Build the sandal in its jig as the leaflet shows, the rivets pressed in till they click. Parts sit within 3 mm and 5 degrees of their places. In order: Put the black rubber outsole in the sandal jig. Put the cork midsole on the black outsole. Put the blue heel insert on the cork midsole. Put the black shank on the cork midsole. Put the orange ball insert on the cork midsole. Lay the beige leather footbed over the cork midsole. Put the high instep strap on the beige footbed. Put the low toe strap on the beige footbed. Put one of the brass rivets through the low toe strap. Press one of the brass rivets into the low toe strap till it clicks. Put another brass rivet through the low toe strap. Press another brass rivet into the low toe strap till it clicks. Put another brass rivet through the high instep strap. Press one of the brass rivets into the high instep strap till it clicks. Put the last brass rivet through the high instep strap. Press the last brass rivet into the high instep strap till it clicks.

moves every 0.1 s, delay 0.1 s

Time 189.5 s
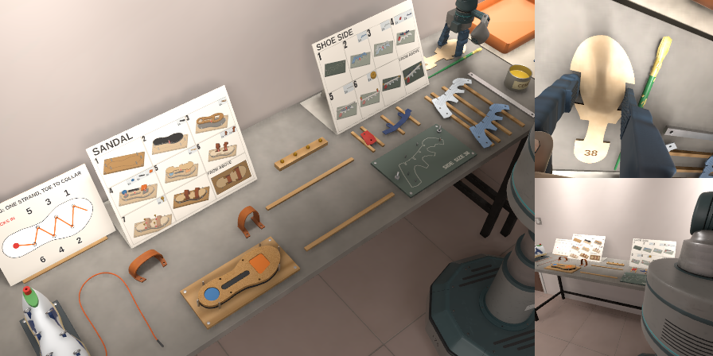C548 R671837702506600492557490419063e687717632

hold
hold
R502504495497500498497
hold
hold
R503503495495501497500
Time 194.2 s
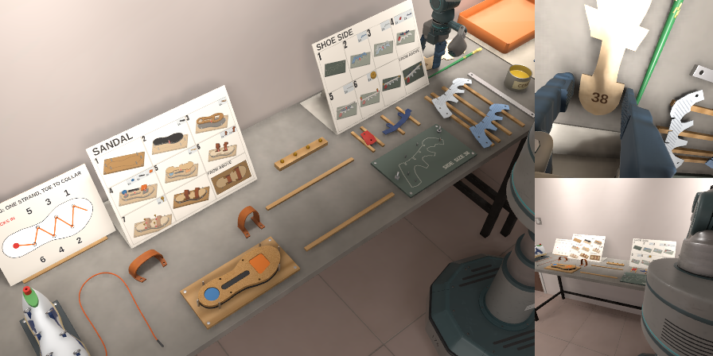C548 R646835682506600492560490420071e672705624

hold
R500499500
R500499500500500500491
hold
R501499499
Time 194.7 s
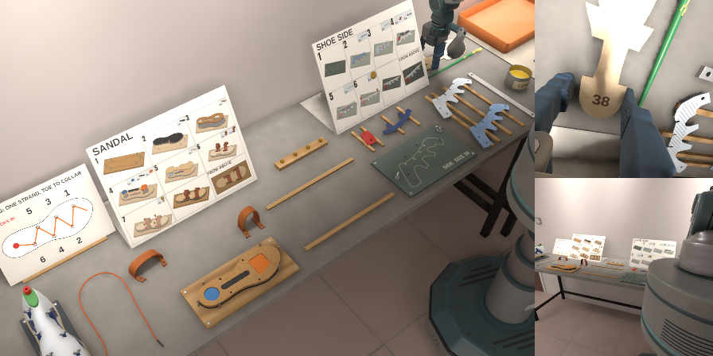C548 R646837683505600493560491420071e672706625

hold
hold
hold
hold
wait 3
R501498499498500498500
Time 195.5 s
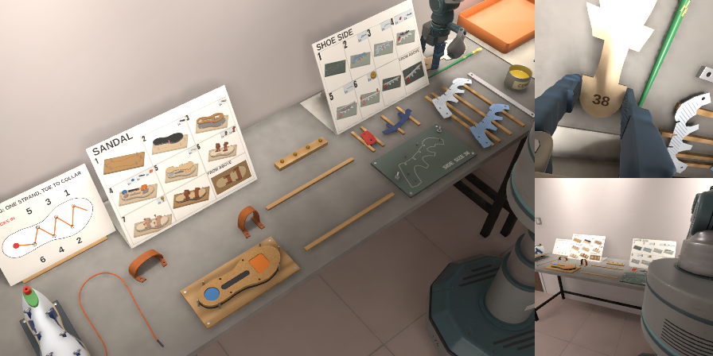C548 R646837683505600494560492420063e672706625

R501497499497500497500
R501497499496500497500
R501497499496500496500
R500496499496500496500
R500496499496500497500
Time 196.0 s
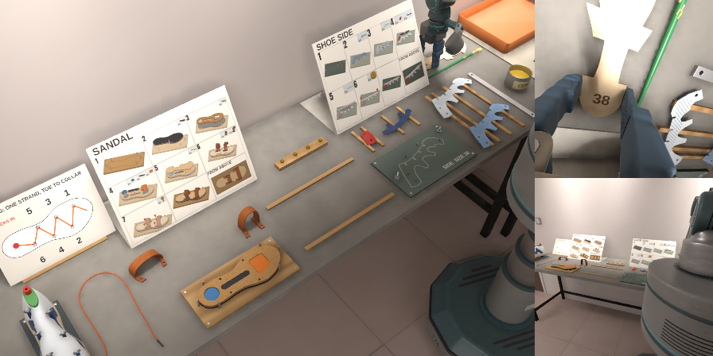C548 R646835683510599488559484421062e671709625

R501497500497500497500
R501496500497500496500
R501496500497500497500
R501496499497500497500
R501497499
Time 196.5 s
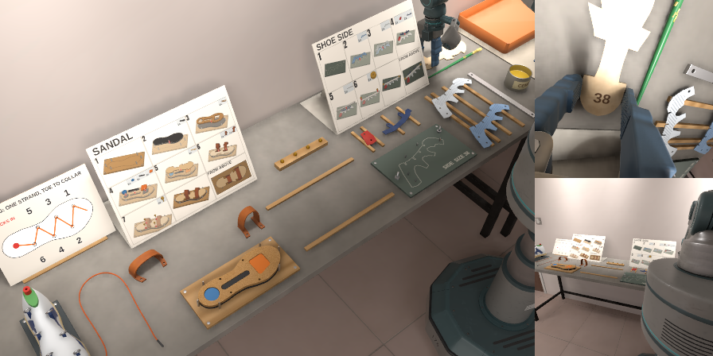C548 R646834683516597482558476422062e670715625

hold
hold
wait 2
R501500499502500502504
R501502498504500505500
R502502498506500506500
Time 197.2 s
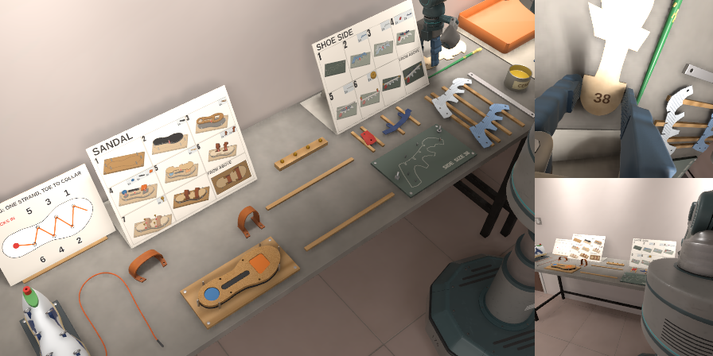C548 R646834683516597482558476422062e669715625

R502502498506500506500
R502501498506500505500
R502501498505500504500
R501501499503500503500
R500501499
